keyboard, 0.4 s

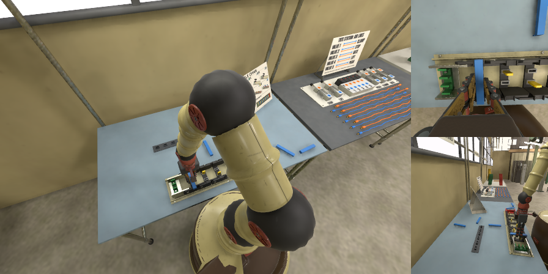R -76 844 345, 0 100 0, 93 0 37, 20. Base. Camera 1731, 0 81 59, 100 0 0

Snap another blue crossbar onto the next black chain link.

> s1 z13
